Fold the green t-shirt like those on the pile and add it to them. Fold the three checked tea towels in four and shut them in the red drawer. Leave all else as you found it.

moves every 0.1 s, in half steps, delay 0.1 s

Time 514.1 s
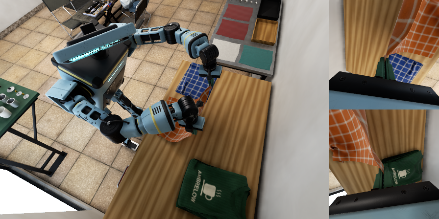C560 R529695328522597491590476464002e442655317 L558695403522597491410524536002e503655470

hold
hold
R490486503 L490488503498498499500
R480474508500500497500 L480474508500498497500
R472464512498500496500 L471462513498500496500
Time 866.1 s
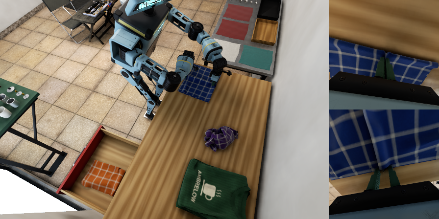C560 R529763481497600501456500410024e500695411 L580761456500600500457500410002e544689522

hold
hold
hold
R498506499499500502496
hold
hold
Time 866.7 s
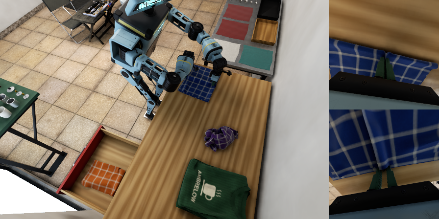C560 R529763481497600502456500410015e500695411 L580761456500600500457500410002e544689522

hold
R500506500500500500495
hold
hold
hold
R498506499500500500497
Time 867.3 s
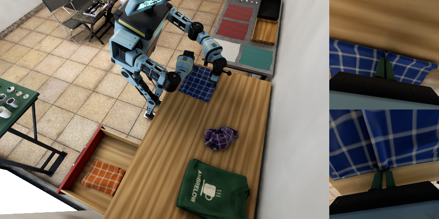C560 R529763481497600502456500410010e500695411 L580761456500600500457500410002e544689522

hold
hold
hold
R498506499499500502495
hold
hold
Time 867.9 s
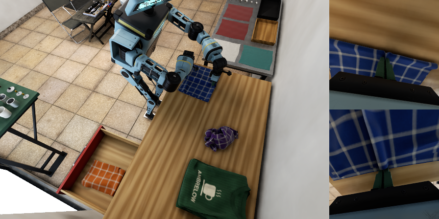C560 R529763481497600501456500410002e500695411 L580761456500600500457500410002e544689522

hold
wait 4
R500500500 L499496502498500499500
R500494500 L496494502
R501488498 L496492502500500497500
R501484498 L494490501
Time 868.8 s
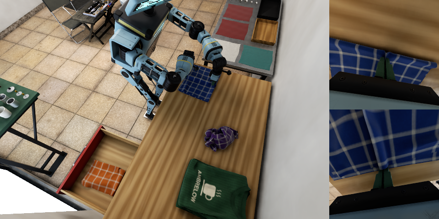C560 R529762481497600501456500410002e500695411 L580760456501600499457500410002e546688524

R500480500502500501500 L497486500500500497500e509484511
R500476500 L499480502
R500474500 L502478501498500499500
R500476500 L500478500497500498500
R500476500500500503500 L500476500498500496500
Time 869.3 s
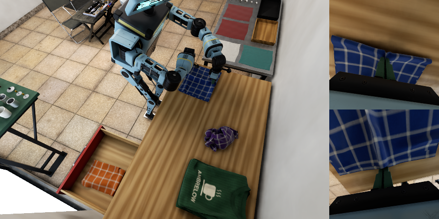C560 R529756481496600502456500410002e500692410 L579755457503600498457500410002e548685527

R500478500 L500478500
R501486498
hold
L500500500
hold
hold
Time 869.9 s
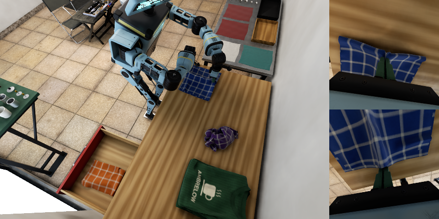C560 R529752481495600502456500410002e501690410 L579751457504600498457500410002e550683529

hold
R500488500e503486500 L500488500498500499500
R500474500502500501500 L500476500500500497500
R499468502 L502470501500500497500
R499470502 L500472500
R500470500 L500470500498500499500
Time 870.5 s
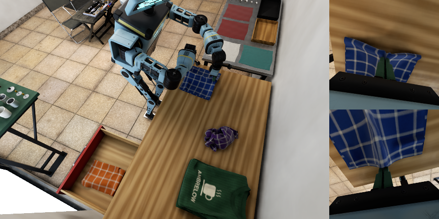C560 R529747481495600503456500410002e501687409 L579747457506600497457500410002e551680530

R500470500500498503500 L500470500500500497500
R500470500 L500472500500500497500
R500470500 L500472500
R500470500 L500468500498500499500
R500468500 L498466499
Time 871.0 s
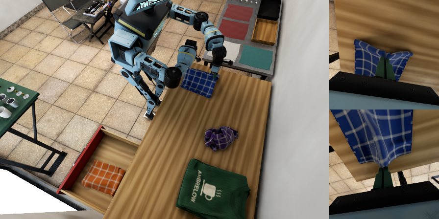C560 R529739481494600503456500410002e502683409 L579739457508600496457500410002e552676532

R500466500 L500466500e502476501
R500466500 L500466500e502474501
R500466500 L500468500
R500468500 L499468502
R502466501 L499466502
